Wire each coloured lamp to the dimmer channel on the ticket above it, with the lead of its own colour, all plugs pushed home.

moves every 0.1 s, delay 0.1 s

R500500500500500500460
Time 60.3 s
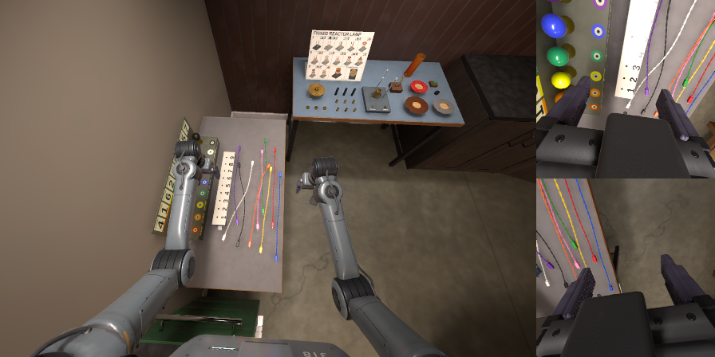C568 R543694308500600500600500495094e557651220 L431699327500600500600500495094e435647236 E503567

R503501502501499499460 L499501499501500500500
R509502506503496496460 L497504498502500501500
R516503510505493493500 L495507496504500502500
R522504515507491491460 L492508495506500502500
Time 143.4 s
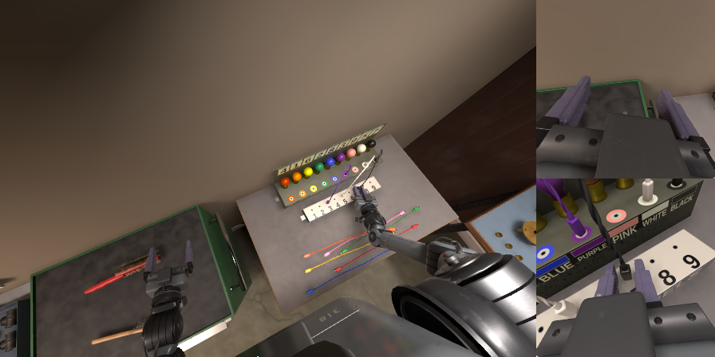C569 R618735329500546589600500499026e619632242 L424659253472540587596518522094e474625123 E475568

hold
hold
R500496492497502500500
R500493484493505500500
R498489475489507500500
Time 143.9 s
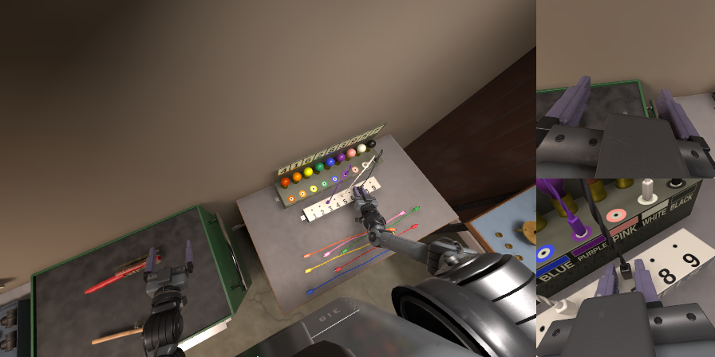C569 R617735327502547588600500498026e621631242 L424659253472540587596518522094e474625123 E475568

R494486468486509501500
R489486465485510502500
R484487465485510503500e522473500
R479489466485510504500e516478502
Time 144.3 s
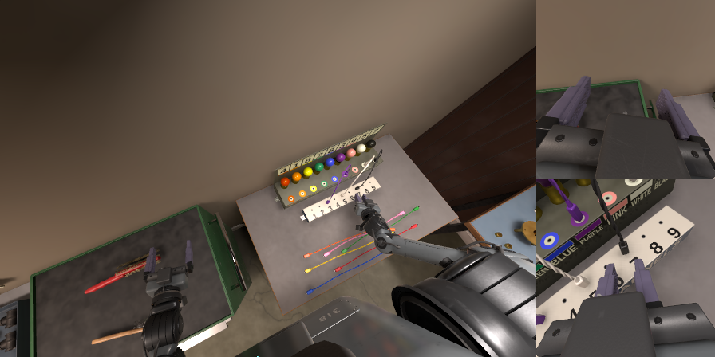C569 R615729314512564576599499485026e635618239 L424659253473540587596518522094e474625123 E475568

R477491466485510504500e511484500
R475493467486511504500e508489499
R474495468486511505500
R472496469486510506500
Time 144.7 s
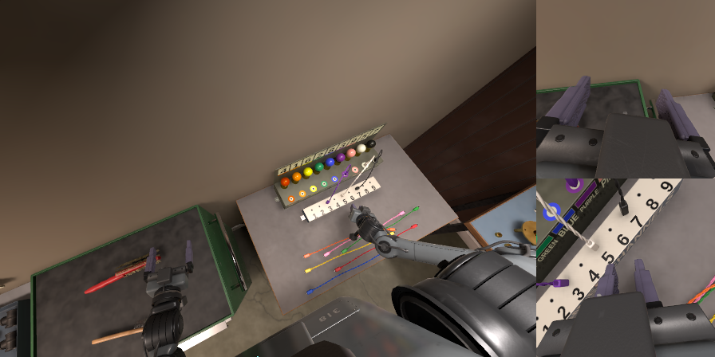C569 R605725298519580557595500469026e640610239 L424659253472540587596518522094e474625123 E475568

R472497470486510506500
R472498471486510507500
R472499472486510508500
R472500472487510508500
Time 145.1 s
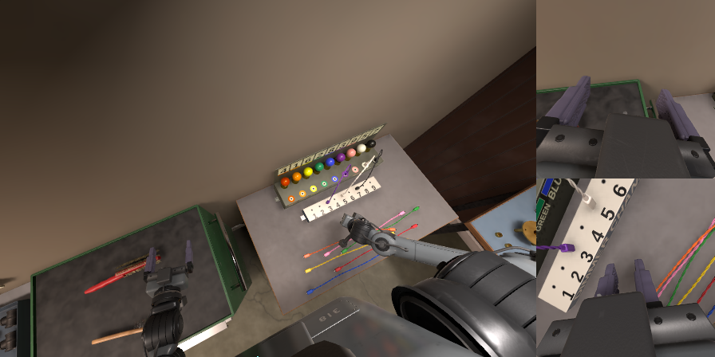C569 R593723285518592535589500455026e641610234 L424659253472540587596518522094e474625123 E475568

R472501473487511508500
R473502474487511509500e477523466
R473502475487510509500e473524468
R473503475488509510500e470524471
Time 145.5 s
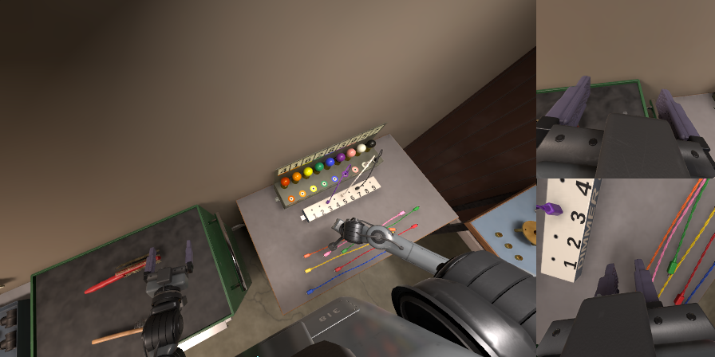C569 R581723273510599514580501440026e634618220 L424659253472540587596518522094e474625123 E475568

R473505475488510511500e469522476
R474505477488510511500
R474506479489510511500
R475507479490510511500
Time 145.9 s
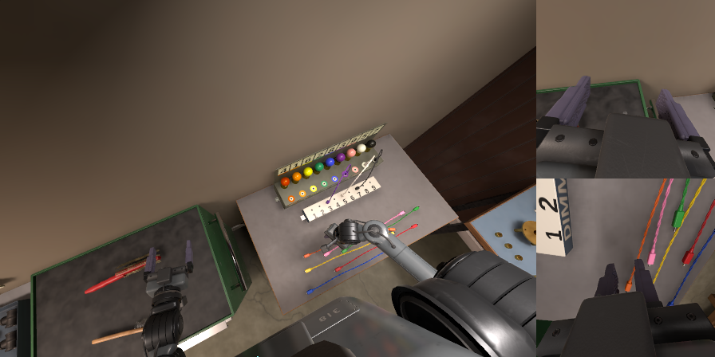C569 R569725262495600495570500428026e621628209 L424659253472540587596518522094e474625123 E475568

R477508479490510512500
R477509481491510512500
R478510484491510512500
R480512484492510513500
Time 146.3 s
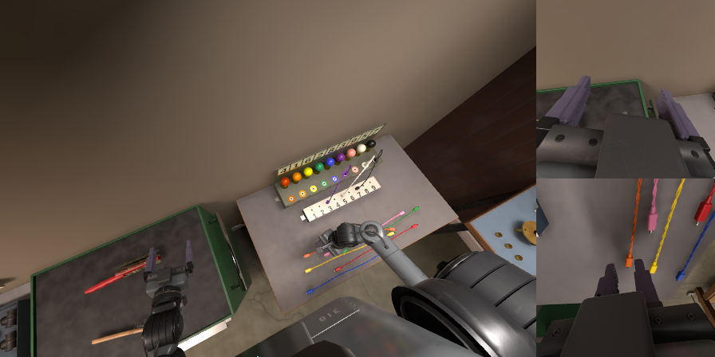C569 R558728253475595483557500418026e612632205 L424659253472540587596518522094e474625123 E475568

R483514486493510514500
R486516488493510514500
R488517492494510513500
R493516496495508511500
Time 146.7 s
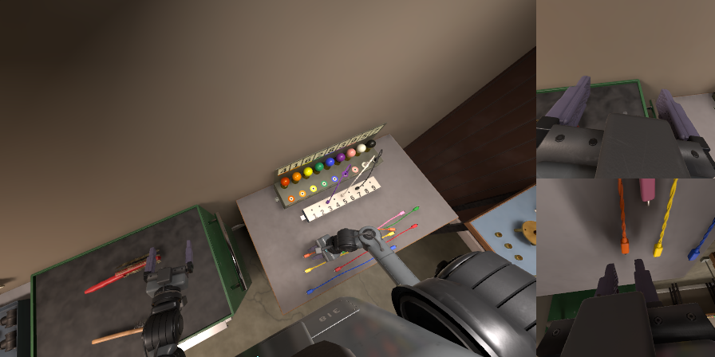C569 R550734247453585478544500410026e607635204 L424659253472540587596518522094e474625123 E475568

R497513498497506508500
R500507500
R500502500500501501500
R500500500
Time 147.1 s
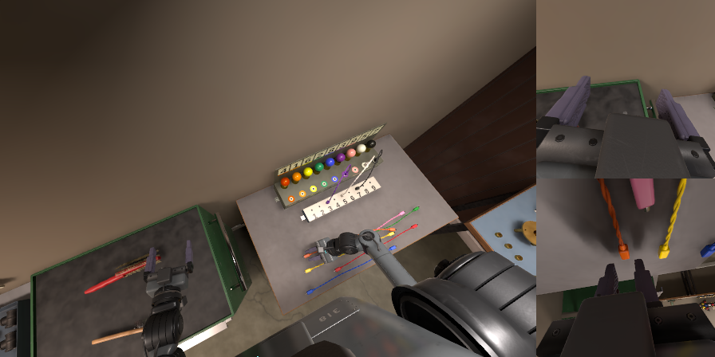C569 R548740245441578478535501406026e604637207 L424659253472540587596518522094e474625123 E475568

hold
R500501500
R500508500499500500500
R500514499499499499500
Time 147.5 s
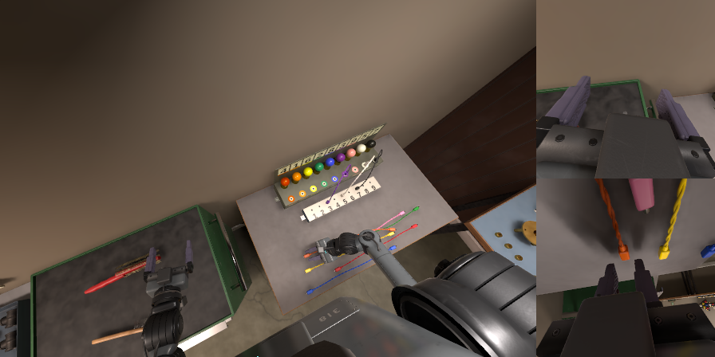C569 R548741245441578479535501406026e604637207 L424659253472540587596518522094e474625123 E475568

R501515499
R501512500
R501506500
hold
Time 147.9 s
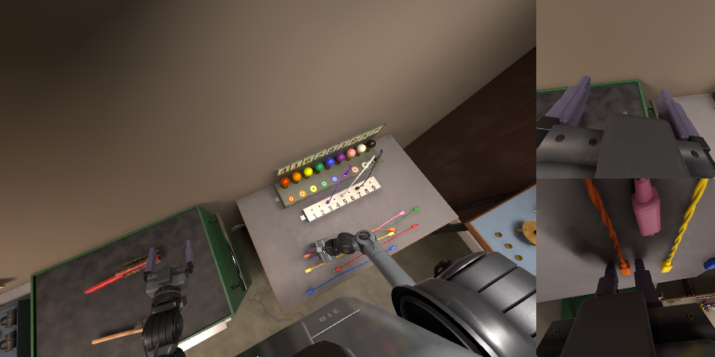C569 R548746245441578477536500407026e602639211 L424659253472540587596518522094e474625123 E475568

R500500500
hold
R500500500500500500474
hold
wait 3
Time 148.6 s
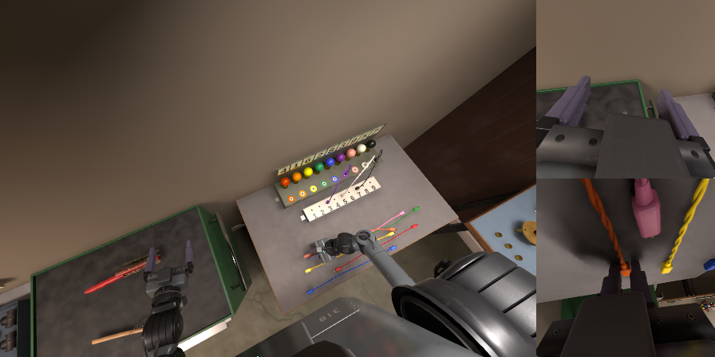C569 R548747245442578477536500407013e602640211 L424659253472540587596518522094e474625123 E475568

hold
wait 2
R500494500501497498500
R500488500503493495500
R500482501504490491500
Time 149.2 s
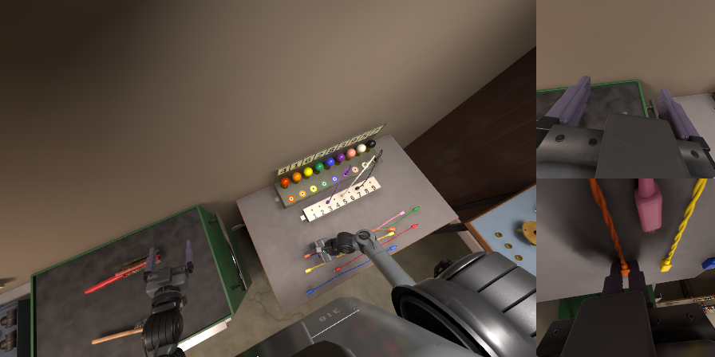C569 R548745245444580477539500408013e603639210 L424659253472540587596518522094e474625123 E475568

R501478502505488489500
R502476504506487489500
R503476506507486489500
R503477508508486489500
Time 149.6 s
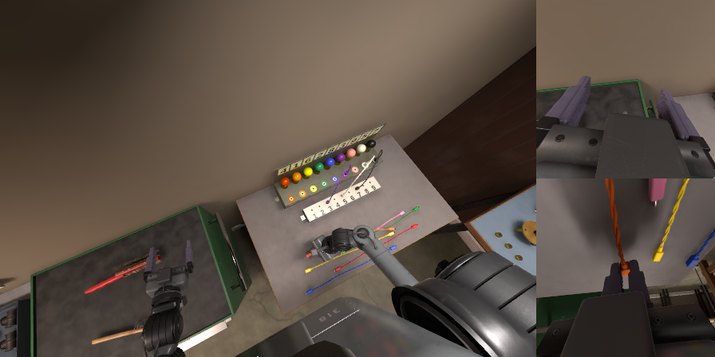C569 R549735247463590475555500417013e607636207 L424659253472540587596518522094e474625123 E475568

R503477509508487490500
R504478511508487491500
R505478513509486491500
R505479515509486491500
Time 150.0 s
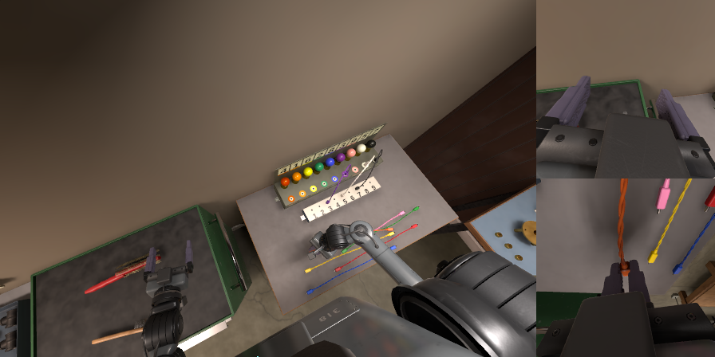C569 R551725251482597482572501430013e611634208 L424659253472540587596518522094e474625123 E475568

R505480516510487491500
R504480518510486492500e512497515
R505481519510486493500e515495518
R505482521511487494500e520492522
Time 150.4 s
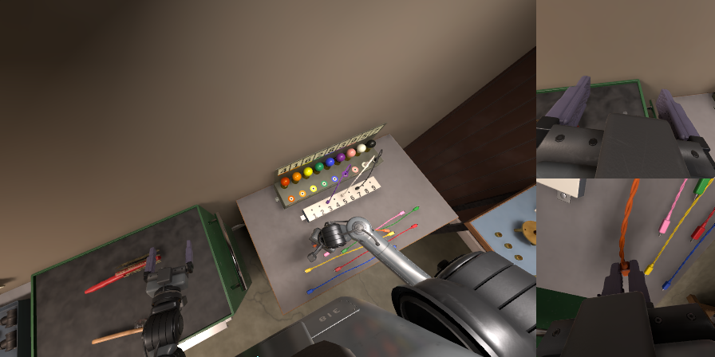C569 R553715259497600495585500448013e615633213 L424659253472540587596518522094e474625123 E475568

R503483522512487494500
R502484525512486495500
R502486526512486496500
R501488527513486496500
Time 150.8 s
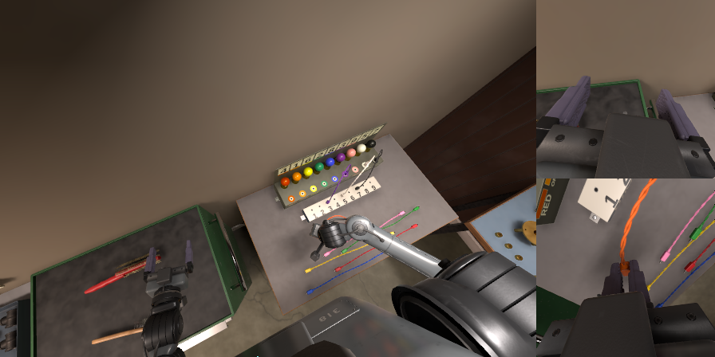C569 R554708269505599514594500467013e625628226 L424659253472540587596518522094e474625123 E475568

R500490528513486497500
R499494528511488498500
R500497526510489499500e501475550
R498500525511488499500e495481541
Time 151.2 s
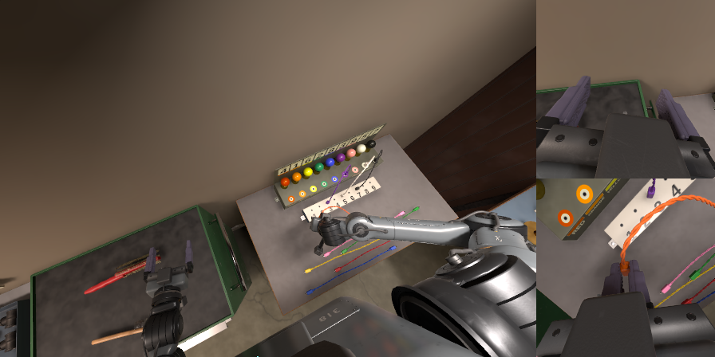C569 R554704282505594533599500486013e633615257 L424659253472540587596518522094e474625123 E475568

R497501527512488499500e490489534
R496504529512488500500
R494508531513487501500
R492511532514486501500
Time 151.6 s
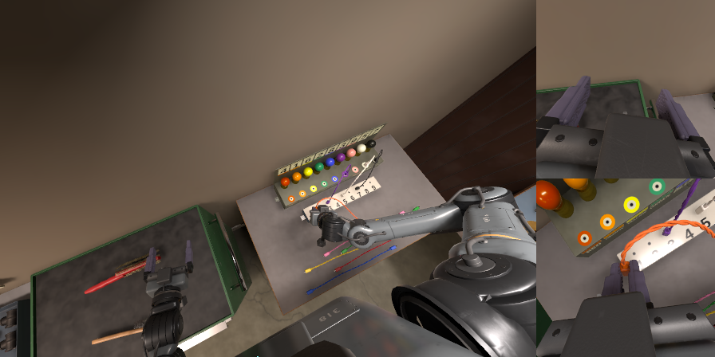C569 R553706294497587550600500505013e629610272 L424659253472540587596518522094e474625123 E475568

R490514531514486502500
R490517530513487502500
R489520528512487503500
R489520525511487504500e486512503
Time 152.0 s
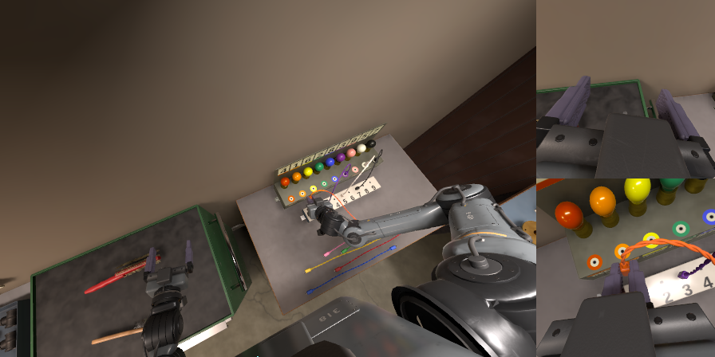C569 R548714310481573566596500528013e622615275 L424659253472540587596518522094e474625123 E475568

R492519520510489503500
R494515515507492503500
R496511510505494502500
R498507506503496501500
